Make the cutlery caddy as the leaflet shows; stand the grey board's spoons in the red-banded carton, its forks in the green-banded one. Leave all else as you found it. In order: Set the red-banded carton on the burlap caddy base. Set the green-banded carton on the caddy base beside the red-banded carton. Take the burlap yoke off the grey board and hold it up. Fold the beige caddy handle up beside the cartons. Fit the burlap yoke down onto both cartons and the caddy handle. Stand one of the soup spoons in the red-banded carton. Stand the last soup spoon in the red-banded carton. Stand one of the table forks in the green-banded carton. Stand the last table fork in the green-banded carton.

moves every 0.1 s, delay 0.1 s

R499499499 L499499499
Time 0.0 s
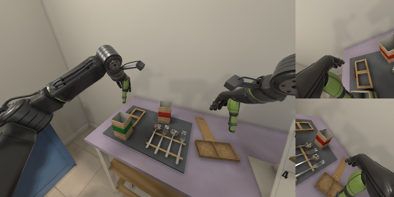C530 R568565322500600500503500600096t515488623i521606624m504606625r487607622l472604602e613509236 L471565365500600500498500400096t515512623i521394624m504394625r487393622l472396602e412551304

R499497499 L499497499
R499492499e500493500 L499492499e500493500
R499485499e500486500 L500486499e500486500
R499479499e500481500 L500480499e500481500
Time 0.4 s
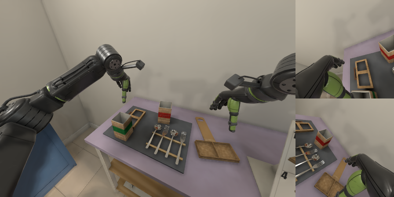C530 R568564322500600500503500600096t515488623i521606624m504606625r487607622l472604602e613509236 L471564365500600500498500400096t515512623i521394624m504394625r487393622l472396602e412552304

R499476499e500480500 L499476499e501479500
R500474499e499479499 L499473499e501478500
R500477499e499479499 L499476498e501479500
R499481499e500481501 L499481498e500482500
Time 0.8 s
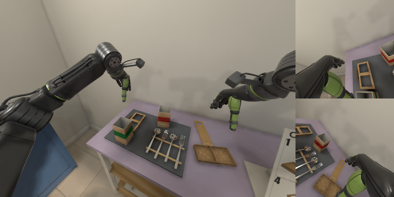C530 R568563322500600500503500600096t515488623i521606624m504606625r487607622l472604602e613509235 L471563365500600500498500400096t515512623i521394624m504394625r487393622l472396602e412551304

R499480499e500481501 L499481499e500482500
R499481499e500481500 L499481500e500482500
R499480498e500481500 L500480499e500481500
R499479498e500481500 L500480498e500480500
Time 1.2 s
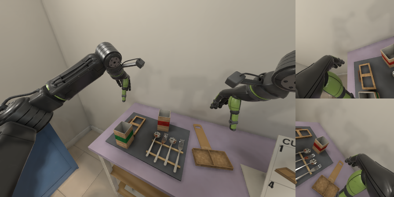C530 R568563322500600500503500600096t515488623i521606624m504606625r487607622l472604602e613509235 L471563365500600500498500400096t515512623i521394624m504394625r487393622l472396602e412551304

R500480499e500481501 L499481498e500482500
R500481499e500481501 L499480499e500482500
R499480499e500480501 L499480499e500481500
R499479499e500479501 L499479499e500480500
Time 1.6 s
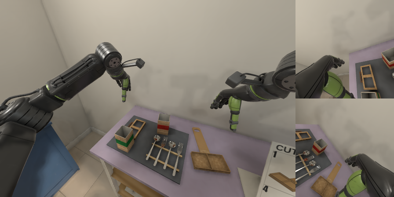C530 R568563322500600500503500600096t515488623i521606624m504606625r487607622l472604602e613509235 L471563365500600500498500400096t515512623i521394624m504394625r487393622l472396602e412551304

R499479499e500479501 L499480499e500480500
R499483498e500480502 L499483499e499482500
R499489498e501484502 L499488498e499487500
R499494499
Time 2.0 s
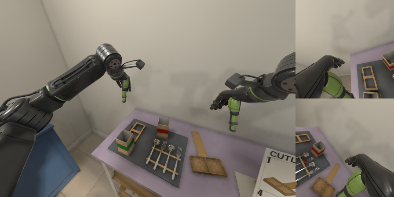C530 R568564322500600500503500600096t515488623i521606624m504606625r487607622l472604602e613509235 L471564365500600500498500400096t515512623i521394624m504394625r487393622l472396602e412551304

R499498499
L499499499
hold
hold
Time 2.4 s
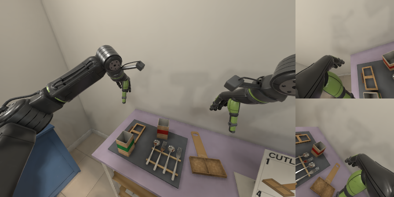C530 R568565322500600500503500600096t515488623i521606624m504606625r487607622l472604602e613509235 L471565365500600500498500400096t515512623i521394624m504394625r487393622l472396602e412551304

hold
R501498499
R505498500501502501500
R511497500502504503500
R517496500502506504500
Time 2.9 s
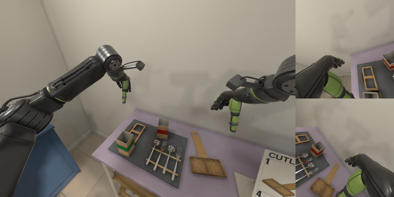C530 R570565322498600501505499600096t515488623i521606624m504606625r487607622l472604602e614509235 L471565365500600500498500400096t515512623i521394624m504394625r487393622l472396602e412551304

R522496500502508505500
R527497501503510506500e510513488
R531498501503511508500e512517486
R533500500503511509500
